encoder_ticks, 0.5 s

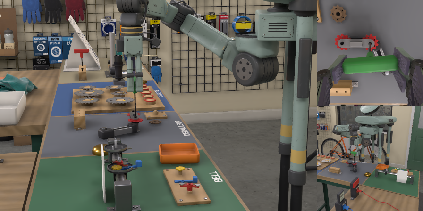R joints 42 112 -69 114 -61 98 -117, 592 144 149, 0 0 -100, -27 96 0, 74. Torso joints 611. Base. Camera 309 1680 452, 13 -96 -23, -99 -13 -1
2528,3325,1258,3349,1356,3165,715,74,611,0,0,2048

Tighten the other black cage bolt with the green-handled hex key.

2542,3338,1255,3353,1366,3155,1474,64,611,0,0,2048
